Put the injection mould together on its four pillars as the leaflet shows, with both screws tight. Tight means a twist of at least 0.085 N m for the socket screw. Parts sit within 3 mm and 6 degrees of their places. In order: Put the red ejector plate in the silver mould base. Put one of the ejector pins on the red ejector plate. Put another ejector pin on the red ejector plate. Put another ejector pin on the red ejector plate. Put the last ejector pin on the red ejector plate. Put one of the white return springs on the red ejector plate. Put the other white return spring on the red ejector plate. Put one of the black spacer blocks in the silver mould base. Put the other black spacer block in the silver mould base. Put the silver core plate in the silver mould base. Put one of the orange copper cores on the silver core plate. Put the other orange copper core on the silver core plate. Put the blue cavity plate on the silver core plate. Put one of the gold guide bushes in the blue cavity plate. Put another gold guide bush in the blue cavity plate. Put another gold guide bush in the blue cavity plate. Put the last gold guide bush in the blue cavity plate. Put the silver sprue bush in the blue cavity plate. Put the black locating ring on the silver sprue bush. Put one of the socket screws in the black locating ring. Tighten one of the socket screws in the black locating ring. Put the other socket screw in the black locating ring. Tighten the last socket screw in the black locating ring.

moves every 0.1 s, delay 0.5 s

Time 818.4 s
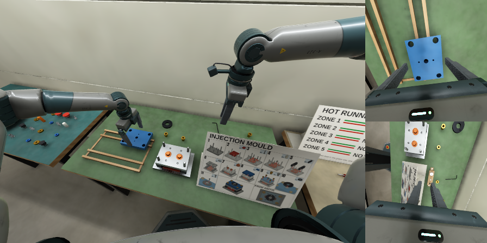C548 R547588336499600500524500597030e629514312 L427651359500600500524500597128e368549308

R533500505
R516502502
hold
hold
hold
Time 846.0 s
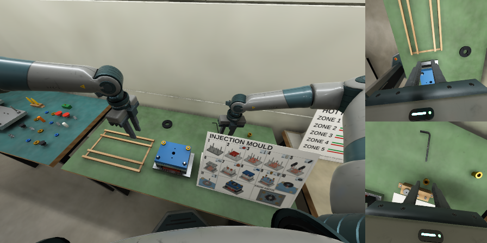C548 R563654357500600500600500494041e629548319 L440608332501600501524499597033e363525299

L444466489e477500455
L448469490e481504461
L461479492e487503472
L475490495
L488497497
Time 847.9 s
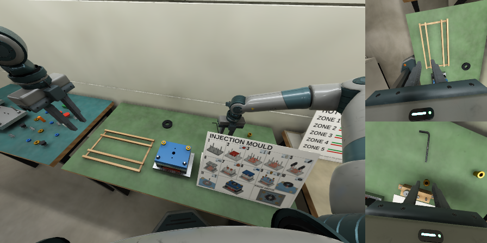C548 R563655357499600500600501493041e629548319 L399585325500600500524500597033e341525264

hold
R501506499
R502513498500500499500
R502519498
R501519498
R500513499
hold
L500499498
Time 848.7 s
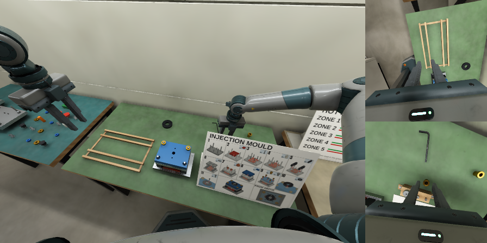C548 R563655357499600500600501493041e629548319 L400585325500600500524500597033e341525264

hold
R501499499500500500460
hold
hold
R500499499
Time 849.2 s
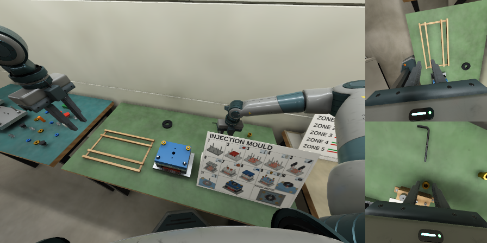C548 R564662357500600500600500493041e628552320 L400585325500600500524500597033e341525264

hold
hold
R500491499
R497482500500499500500
R487470503500494500500
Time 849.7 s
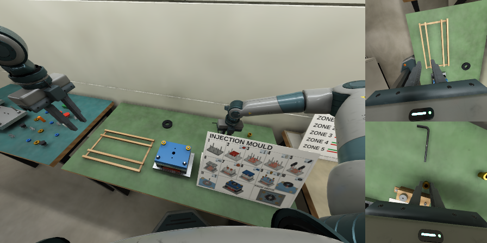C548 R564662357500600500600500493024e628552320 L400585325500600500524500597033e341525264

R474462506500488500500e484479513
R461457509500483500500e473476521
R453456511500480500500
R449457511500478500500
R448457509500477500500
R450455501500476500500
R454454490500475500500e468474515
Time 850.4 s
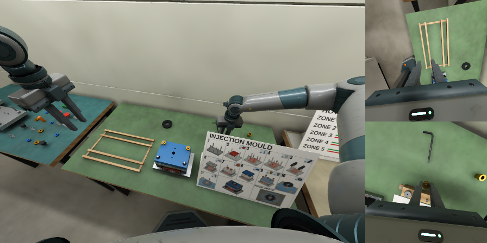C548 R558652359500600500600500502024e624546323 L400585325500600500524500597033e340525264

R460454475500475500500e476472509
R466456463500476500500e481472505
R471457456499477500500e484474503
R473458453499477500500e485474502
R474461451499477500500e482475502
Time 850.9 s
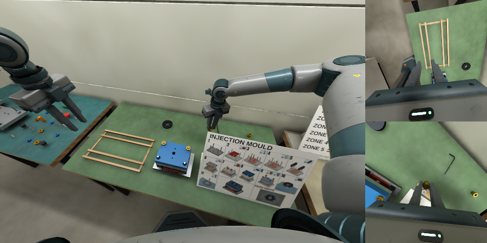C548 R537633362501600500594499535024e610536332 L400586325500600500524500597033e341525263

R473466449499476500500e480476503
R471482447499475500500
R470500445499474500500
R471520447499475500500
R473534451499477500500
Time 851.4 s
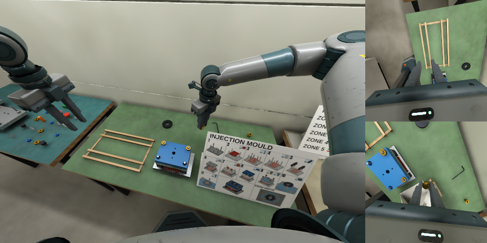C548 R522614346500600501575499566024e602523334 L400585325500600500524500597033e341525264

R475541454499479501500
R478541459499480501500e457528516
R485534469500486501500
R491525481500492501500
R497515492
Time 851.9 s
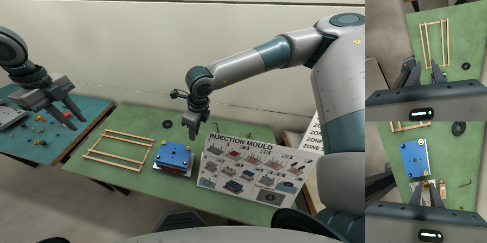C548 R509612324501600501546499589024e587522339 L400585325500600500524500597033e341525264

hold
R502501499
R502499499500500500500
hold
hold
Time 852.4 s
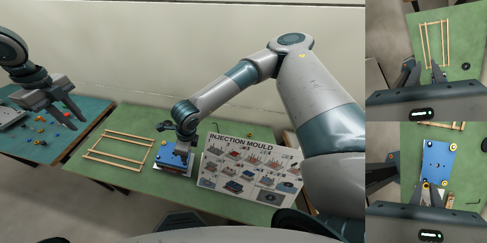C548 R502626311500600500525500597024e574531344 L400586325500600500524500597033e341525264

hold
hold
hold
hold
hold
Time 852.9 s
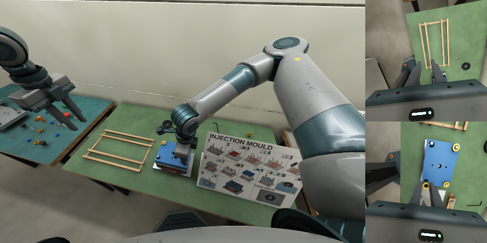C548 R501628310500600500524500597024e573532344 L400585325500600500524500597033e341525264

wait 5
R502500499
hold
hold
R501503499
R502508499
R502513498
R502515498
R502514498
R502512499
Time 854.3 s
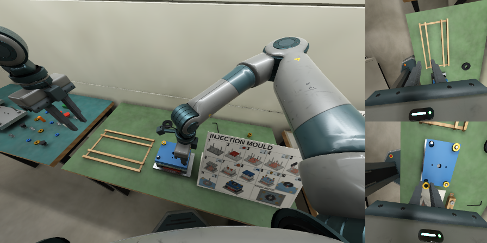C548 R502628310500600500524500597024e574533344 L400585325500600500524500597033e341525264

R502509499
R502506499
hold
hold
hold
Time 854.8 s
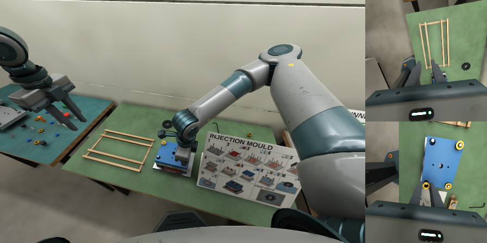C548 R502635310500600500524500597024e573538345 L400585325500600500524500597033e341525264

R501503499
R501507499
R502510499
R502510499
R502507499
R502503499500500500510
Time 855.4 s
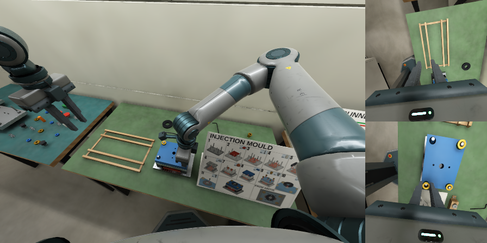C548 R502636310500600500524500597024e574540345 L400586325500600500524500597033e341525264

hold
R501499499
R500492499e496490499
R501482499
R505466501
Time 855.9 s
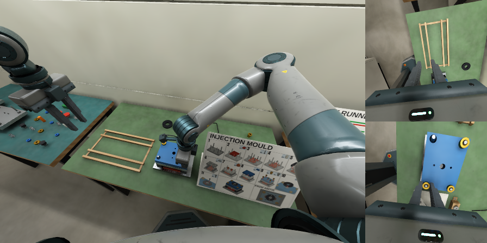C548 R502640310500600500524500597034e573543345 L400585325500600500524500597033e341525264

R510452503
R515441506
R518437507500500500507e531451484
R520436509
R522437510
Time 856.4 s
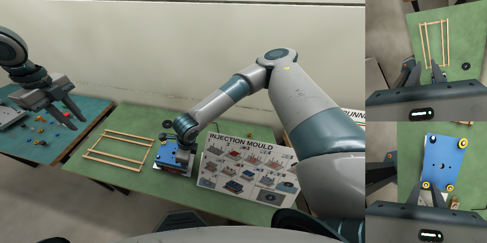C548 R503635310500600500524500597034e574537345 L400585325501600500524500597033e341524264

R527442513
R534449517
R544463522e555486471
R553477526
R559489529500500499500
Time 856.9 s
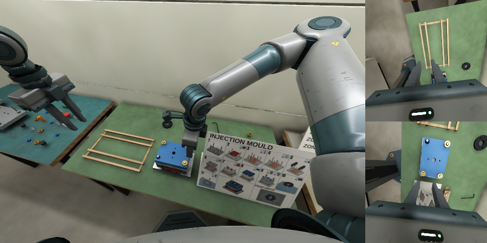C548 R510608314499600500524500597041e588517338 L400585325501600500524500597033e341524264

R560496530
R561499531
R560501530e549519467
R560506530e543520468
R558512530e537522471
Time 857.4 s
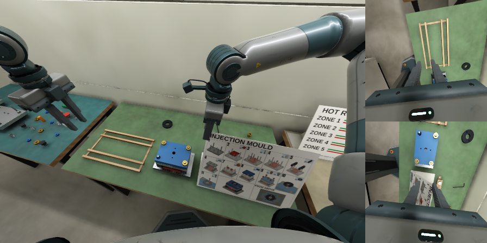C548 R526594323499600500524500597041e607512328 L400585325501600500524500597033e341525264

R555523528e531525475
R551533526
R547540524
R545544524
R544545523
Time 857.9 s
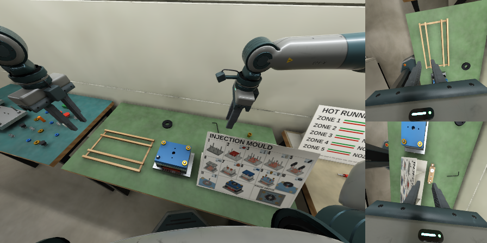C548 R553595337499600500524501597041e634522310 L400585325501600500524500597033e341525264

R543546522
R543546522e509520491
R543546522e507517492
R543546522
R543546522
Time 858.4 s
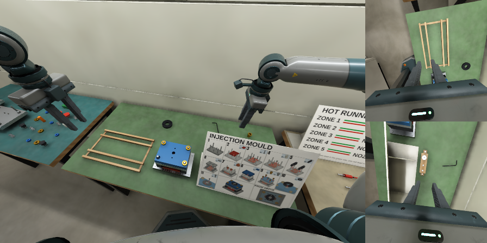C548 R572610348499600499524501597041e643532303 L400585325500600500524500597033e341525264

R543545522
R542545522
R541544522
R538541521
R529533516e494511509
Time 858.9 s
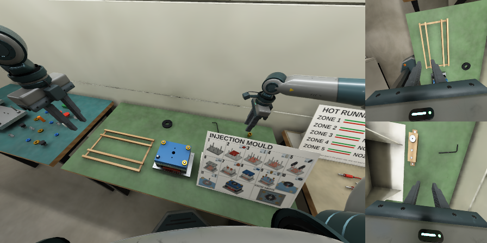C548 R593631359500600499524501597041e648542298 L400584325500600500524500597033e341524264

R518524510
R508513504
hold
hold
hold
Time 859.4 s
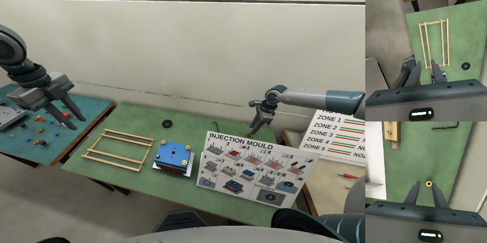C548 R610650368500600499524501597041e647549299 L400584325500600500524500597033e340524264

hold
hold
hold
hold
hold
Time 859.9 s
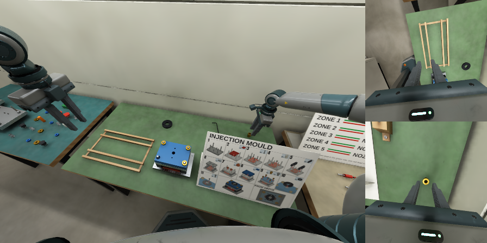C548 R612654369500600500524500597041e647551300 L400585325500600500524500597033e340525264

hold
hold
R499499499
hold
hold
R497506499
R495513499500499500500
R496518499
R497518499
R499513499
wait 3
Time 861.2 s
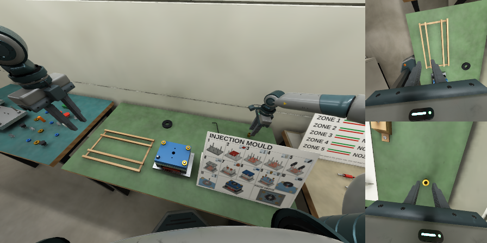C548 R611657369500600500524500597041e646552301 L400585325500600500524500597033e341525264

R500498499500500500460
hold
R500499499
hold
hold
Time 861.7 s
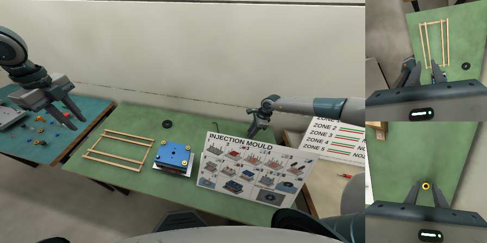C548 R611662369500600500523500597041e645554302 L400585325500600500524500597033e340525264

hold
R499491499
R497482498
R487469495
R475460489
R462455485e500482502
R455455483e496481505
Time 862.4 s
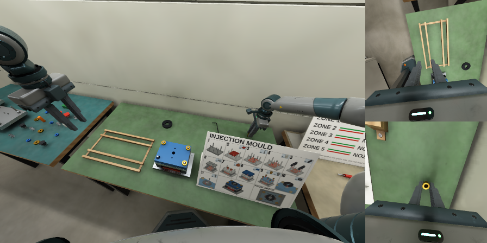C548 R611662369500600500523500597024e645554302 L400585325500600500524500597033e340525264

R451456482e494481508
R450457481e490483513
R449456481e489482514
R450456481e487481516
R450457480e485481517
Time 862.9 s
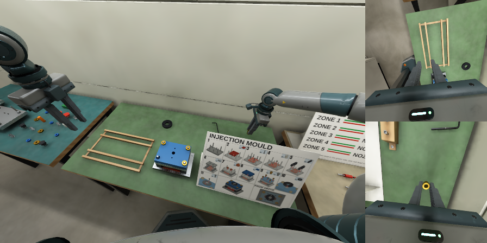C548 R603649366500600501524499597024e646549300 L400585325500600500524500597033e340525264

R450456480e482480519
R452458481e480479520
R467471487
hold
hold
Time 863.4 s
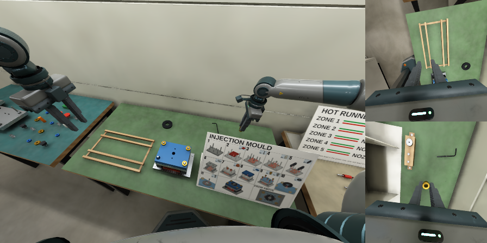C548 R582631359500600501523499597009e643542304 L400586325500600500524500597033e340525264

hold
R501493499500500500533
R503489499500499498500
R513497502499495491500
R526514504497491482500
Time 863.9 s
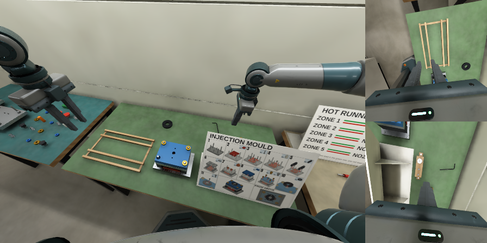C548 R565616353501600500523500597000e638534310 L400585325500600500524500597033e341525264

R538531508496487473500
R544541511496485468500
R546543512497484467500e462511535
R544541511499484468500
R533532508500488476500
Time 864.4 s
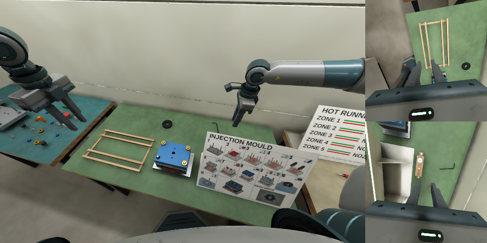C548 R568615353506600500520499598033e635532312 L400585325500600500524500597033e341525264

R521524505501492484500
R511513502
R505506501501498497500
R502501499
hold
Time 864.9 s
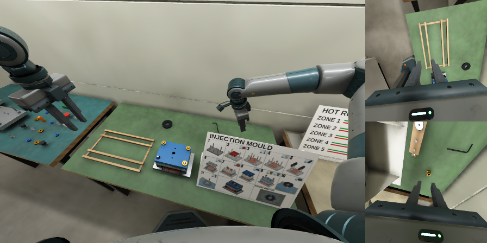C548 R586632358549587500498500600033e622537325 L400586325500600500524500597033e341525263

hold
hold
hold
R501500499
hold
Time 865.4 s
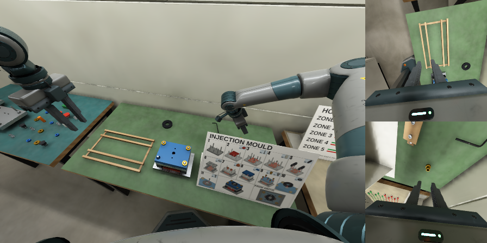C548 R590637359557582504493500600033e619540327 L400585325500600500524500597033e341525264

hold
R501507499
R501516499
R501528499
R500533499
R500533499
R500527500
R501516499
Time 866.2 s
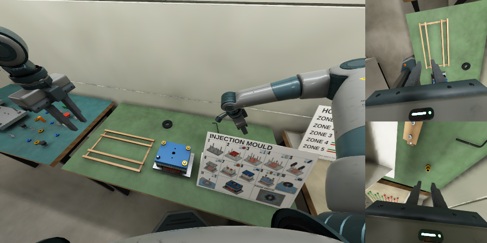C548 R590639359557582504493500600033e619541327 L400586325500600500524500597033e341525264

hold
R500501499
hold
hold
hold
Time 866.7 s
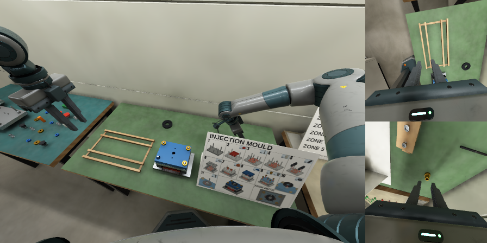C548 R590651359557582504493500600033e617548329 L400586325500600500524500597033e341525264

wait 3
R505504500
R509508501
R512512501e507515495
R512513501e508517494
R511514501
R509513501
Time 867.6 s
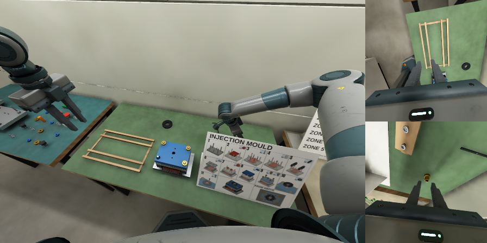C548 R590652359557582504493500600033e616549329 L400586325500600500524500597033e341525264

R507513500
R506511499
R504508499
hold
hold
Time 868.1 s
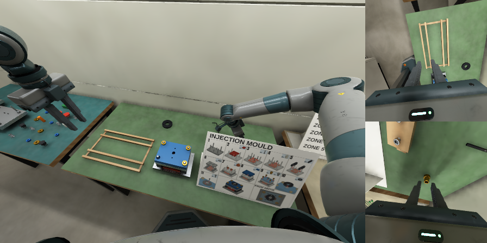C548 R594658360557582504493500600033e619554327 L400585325500600500524500597033e341525264

hold
R500499499500500500467
hold
hold
hold
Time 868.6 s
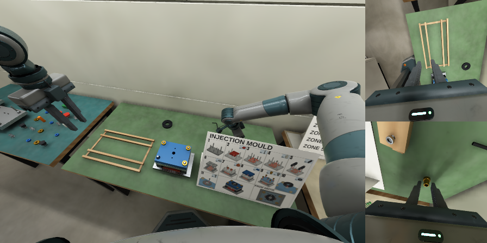C548 R596662360557582504493500600033e619556327 L400585325500600500524500597033e341525264

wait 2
R501491499 L506501502496494501506
R497482499500500501500 L513503505492488501500
R482474500500500509500 L522506509487481502500
R463472501499500518500 L528508511484476501500
R445471502498500526500 L532509513482473500500
R434472502497500531500e513486490 L533509513481471499500e530495547
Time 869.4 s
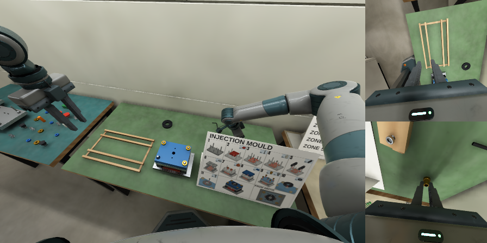C548 R596662360557582504493500600017e620556327 L400585325500600500524500597033e341524264

R428473503497500534500e512490491 L533509514481471497500
R426472503497500536500 L534509514482471495500
R425472502497499536500 L535508515483472493500
R425470502498499536500 L536508515483472492500
R425469502498500536500 L537507516484471491500
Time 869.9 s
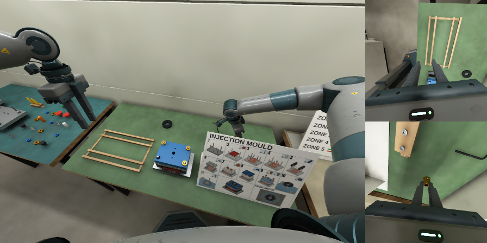C548 R586652360543590503493500600017e623551324 L408588329502598481496519598039e349521279

R425468503497500536500e503513497 L537507517485471489500
R426467503497500536500e500517499 L537507519486471487500
R426466503497500536500e497521501 L537507520487471486500
R426466502497500537500e496528501 L537507521488471485500
R427465503497500537500 L537506521489471484500
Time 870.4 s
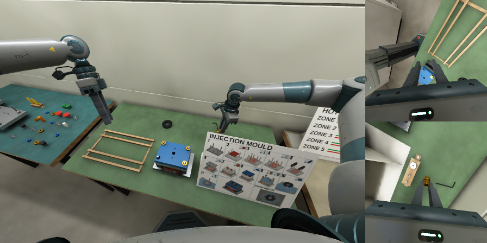C548 R551639362488599499492500600017e629550319 L425593337524587457457549576039e360525296

R428464503498500537500 L537506522491471483500
R429462503498500536500 L536505523493471482500e489528491
R431463502497500535500 L535505524494470481500e488528489
R436465503497500533500 L535504525496470480500
R451476502498501526500 L535504525497470480500
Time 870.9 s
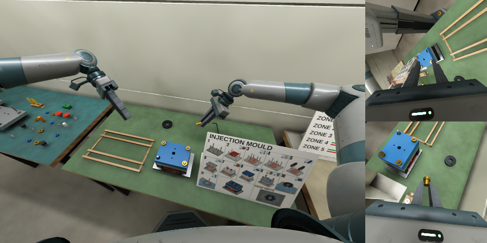C548 R519626363440580494491501600017e628559319 L441596345558570458443572540039e361536299

R468487502499501518500 L535504524499472481500
R485495500499501510500 L536506519500477485500
L538508515501484490500
L535508509
L529506505
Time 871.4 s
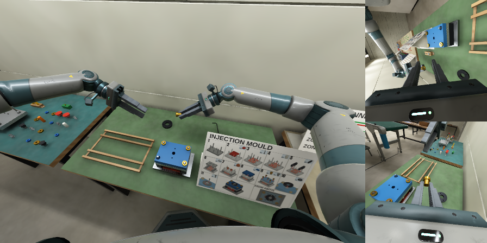C548 R490610365409541491490500600017e619578322 L457599356587546484455589508039e356548295

L517503502501499499500
hold
hold
hold
R500499499
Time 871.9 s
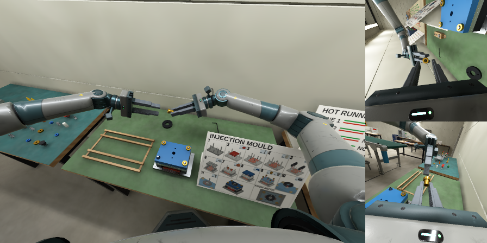C548 R484608366405530492491500600017e617584321 L471602364595530507470595497039e356557295

hold
hold
hold
hold
hold
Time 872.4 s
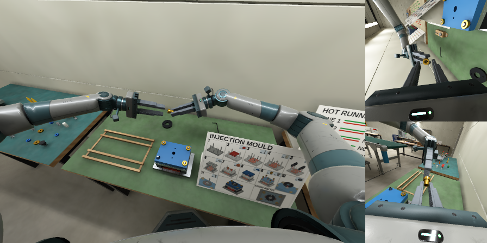C548 R484608366405530492491500600017e617584321 L475603365595530509471596497039e358559296

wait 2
L506501500
L512502501
L516503501
L515503501
L513503500
L510502500
L507501499
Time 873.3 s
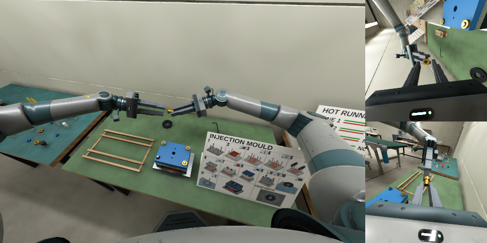C548 R484608366405530492491500600017e617584321 L477603365595530509471596497039e359559297

hold
hold
hold
L500499499500500500461
hold
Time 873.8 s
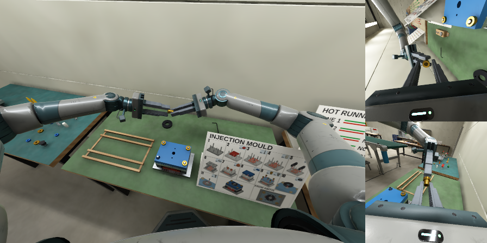C548 R484608366405530492491500600017e617584321 L482605365595530508471596497039e361561300

hold
hold
hold
hold
R500499498500500500516
hold
